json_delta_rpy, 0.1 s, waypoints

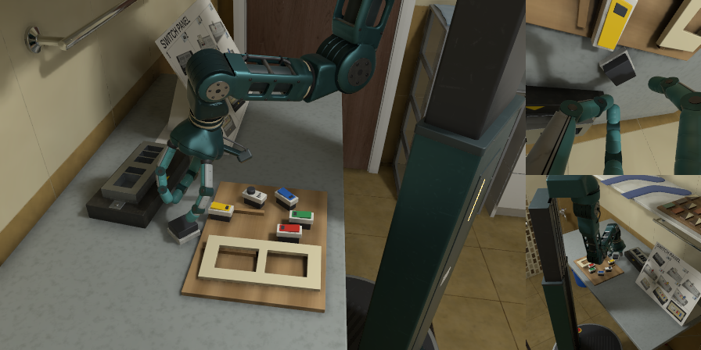R 248 371 70, 9 52 -85, -37 81 46, 35, tips 0 -9 152, 51 30 153, -8 4 153. Base. Camera -264 747 572, 51 -63 -59, -77 -64 2

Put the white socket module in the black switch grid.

{"arm": {"position": {"x": 0.6, "y": -0.4, "z": 0.6}, "rotation": {"roll": -0.6, "pitch": -0.4, "yaw": 0.3}, "thumb": {"thumb_x": 0.0, "thumb_y": 0.6, "thumb_z": -0.2}, "index": {"index_x": 0.6, "index_y": 0.1, "index_z": 0.0}, "middle": {"middle_x": 0.7, "middle_y": -0.4, "middle_z": -0.3}}, "base": {"forward": 0.2, "left": 0.0, "turn_left": 0.0}}
